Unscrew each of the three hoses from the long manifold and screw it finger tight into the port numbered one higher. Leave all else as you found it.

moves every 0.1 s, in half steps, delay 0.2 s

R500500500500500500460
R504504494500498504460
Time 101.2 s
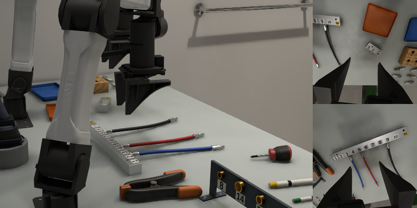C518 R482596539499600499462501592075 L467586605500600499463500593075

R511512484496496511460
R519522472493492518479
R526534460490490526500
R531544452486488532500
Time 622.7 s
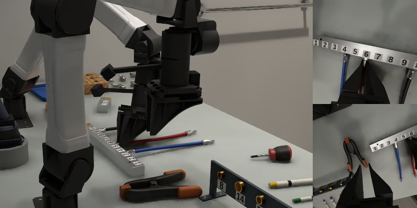C518 R498595496497600500463499593021 L480618537487593465448524582010

hold
R500500500
hold
L503494501500500500500
L504488500497500497500
L502486499491502493500
L502486499483502490500
L500486500477502486500
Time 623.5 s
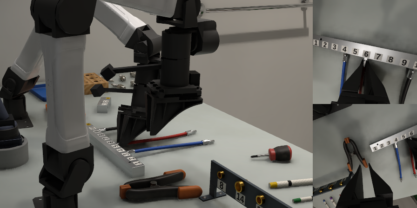C518 R498595496497600500463499593021 L479618537487593467448522583010

L500486500474502485500
L500484500474502485500
L498484501474502485500
L498482501473502483500
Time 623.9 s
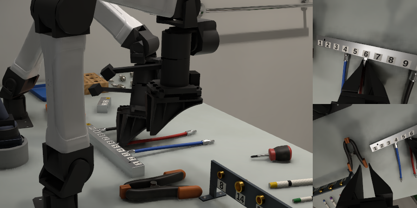C518 R498595496497600500463499593021 L480618537492591458450532580010

L496482502473502483500
L496482502476502484500
L496482502479504487500
L498484501483504492500
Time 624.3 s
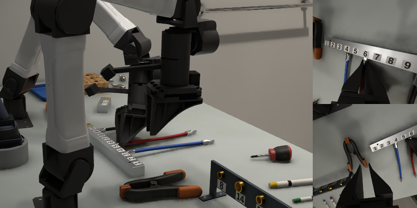C518 R498595496497600500463499593021 L480618537499585447453546575010

L498484501
L498484501491502495500
hold
hold
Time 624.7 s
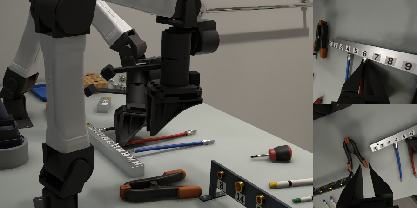C518 R498595496497600500463499593021 L480618537502581441455553572010

L498484501494502496511
hold
hold
L500488500495502498500
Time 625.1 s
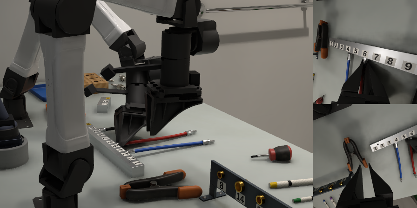C518 R498595496497600500463499593021 L480618537503581441455554571015

hold
hold
L500476511
L499462518497500499500
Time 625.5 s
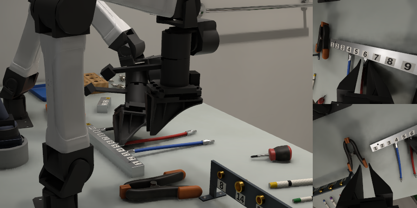C518 R498595496497600500463499593021 L479617537503580440456555571021

L501440522503500503500
L505424517509500505540
L513422510518500507540
L517428504526500510540
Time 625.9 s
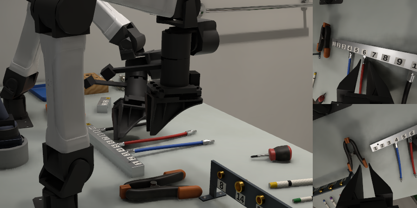C518 R498595496497600500463499593021 L478612540500581441455553572021

L518440501530500513527
L514458492531500517500
L507478491530500520500
L505486491528500519500
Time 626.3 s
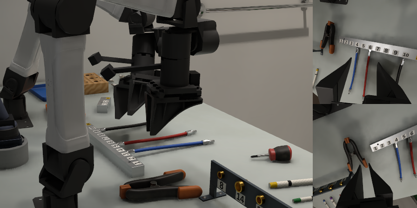C518 R498595496497600500463499593021 L482600541496588453452540578070

L505490496522500515500
L505492496516500511500
hold
hold
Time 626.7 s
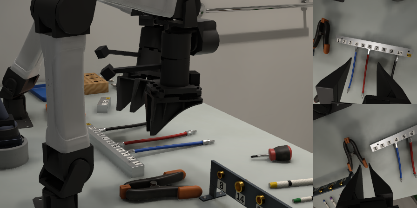C518 R498595496497600500463499593021 L482597540487593466449523583070

hold
hold
hold
hold
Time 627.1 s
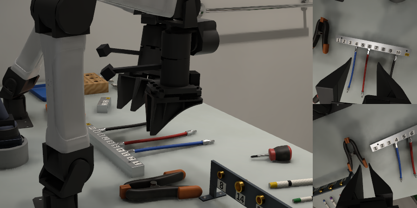C518 R498595496497600500463499593021 L482596540486593467448521583070

hold
hold
hold
hold
